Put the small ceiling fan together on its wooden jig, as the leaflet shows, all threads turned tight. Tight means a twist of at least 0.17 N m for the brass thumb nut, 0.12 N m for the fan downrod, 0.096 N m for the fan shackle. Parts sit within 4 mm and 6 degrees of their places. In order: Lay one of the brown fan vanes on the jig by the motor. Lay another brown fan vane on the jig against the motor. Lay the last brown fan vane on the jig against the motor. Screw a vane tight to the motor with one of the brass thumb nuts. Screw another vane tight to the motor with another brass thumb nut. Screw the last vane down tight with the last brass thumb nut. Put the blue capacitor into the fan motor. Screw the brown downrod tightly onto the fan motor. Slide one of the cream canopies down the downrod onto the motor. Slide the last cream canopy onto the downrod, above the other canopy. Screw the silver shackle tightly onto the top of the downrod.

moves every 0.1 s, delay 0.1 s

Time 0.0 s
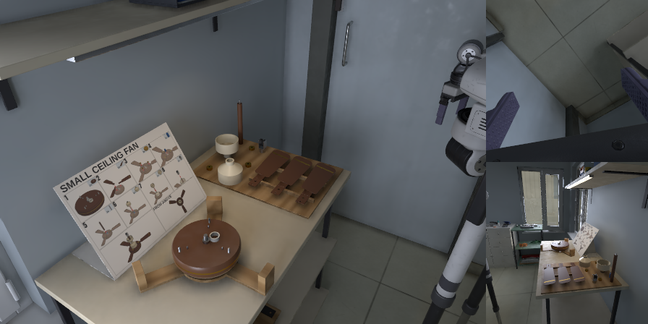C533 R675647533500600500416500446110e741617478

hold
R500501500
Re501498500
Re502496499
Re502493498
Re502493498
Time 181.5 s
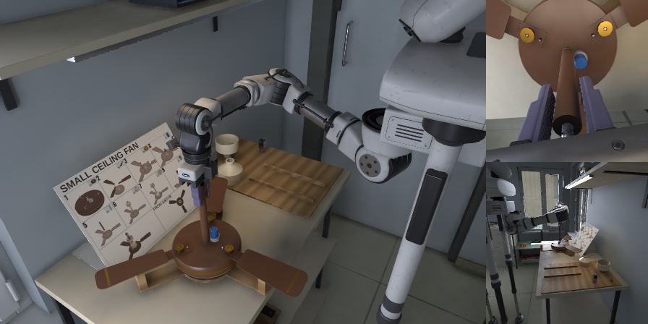C533 R470650431500600500531501595028e523601502

R500500500500439500500
R500500500500439500500e499501499
R500500499500439500500
R500500499500439500500
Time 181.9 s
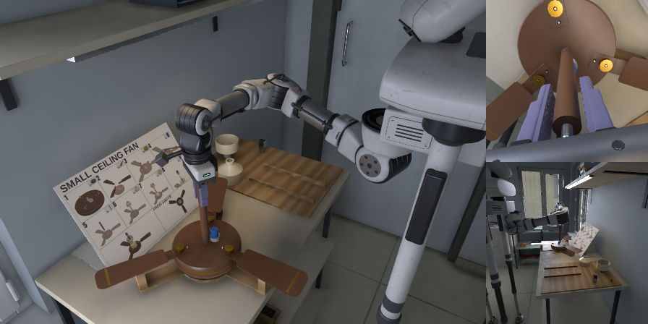C533 R470650431500600500446500584028e522605502

R500500500500439500500e501497500
R500500501500439500500
R501499500501439500500
R500500499500439500500e499498498
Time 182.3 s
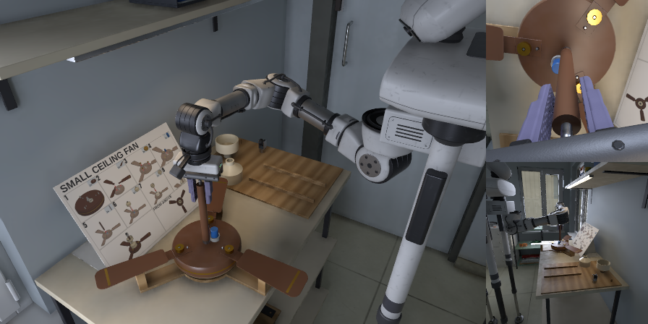C533 R470650431500600500401500511028e522605503

R499500500500439500500e501494499
R500500501500440500500
R501500500500439500500e499501499
R500501500500439500500e500495498
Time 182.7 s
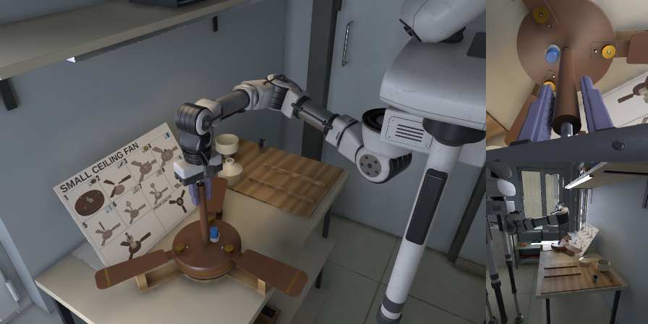C533 R470650431500600500428499430028e522605503

R500500500501439500500
R500500500501439500500e498503499
R500500500500439500500e501497500
R500500500500439499500
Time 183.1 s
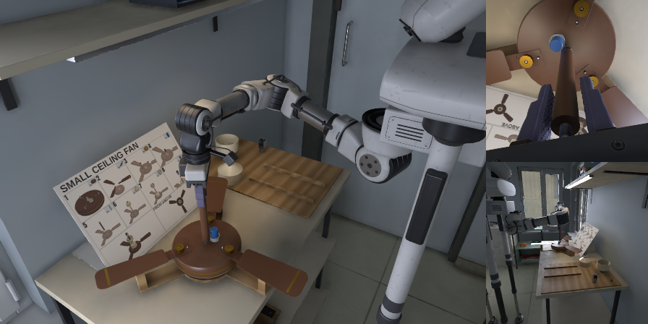C533 R470650431500600500520500402028e522605502

R500500500500443499471
R500500500500464500500
hold
R500499500500498500500
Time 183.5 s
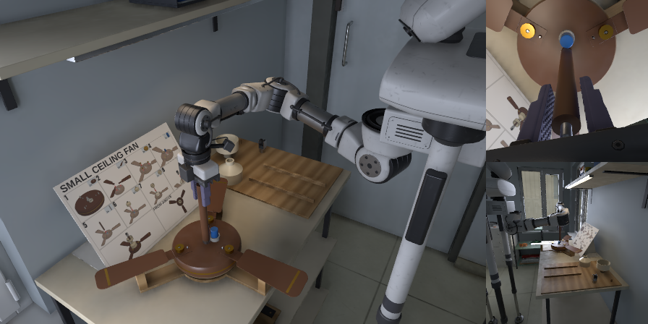C533 R470650431500600500567500426028e521607502

hold
hold
hold
R500500500500500500500
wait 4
R500500499
hold
hold
R500500499500524500500
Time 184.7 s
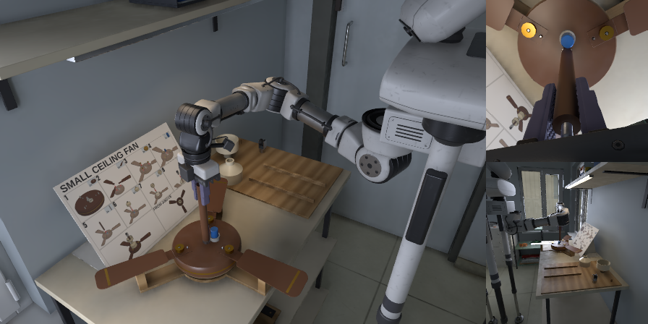C533 R470650431500600500567500426020e521607502

R500500499500549500500
R500500499500560500500
R500500499500561500500
R500500499500561500500
